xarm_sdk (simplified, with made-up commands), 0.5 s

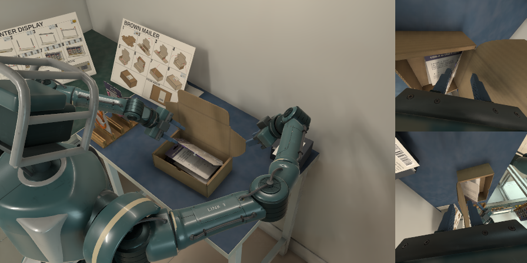R 601 -185 230, 1 63 -78, -100 0 -1, 29. L 553 105 116, 50 -44 -75, 83 2 55, 46. Base. Camera -162 -605 1158, 53 45 -72, 62 -79 -4
right.set_servo_cartesian([601.5, -184.6, 229.6, -179.2, 38.9, -89.3])
right.set_gripper_position(226)
left.set_servo_cartesian([552.9, 105.3, 116.3, 143.6, 21.8, 75.7])
left.set_gripper_position(359)
base.move(0.0, 0.0, 0.0)

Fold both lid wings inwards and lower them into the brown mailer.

right.set_servo_cartesian([601.6, -184.9, 229.4, -179.2, 38.9, -89.3])
left.set_servo_cartesian([553.7, 103.3, 117.1, 147.4, 0.7, 91.3])
base.move(-0.1, 0.0, 0.0)
